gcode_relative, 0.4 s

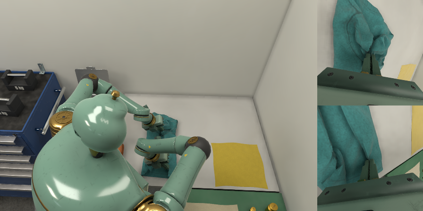R 373 9 28, 36 -31 -88, 56 -68 47, 2. L 510 186 43, 48 -16 -86, 61 -65 46, 3. Base. Camera -62 -407 1131, 46 49 -74, 72 -69 -1

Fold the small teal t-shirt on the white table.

T1 G91 G1 X-1.1 Y0.5 Z-4.6 A0.0 B0.0 C0.0 S21.9
T2 G91 G1 X-2.8 Y3.4 Z-5.0 A0.1 B0.1 C0.2 S21.6
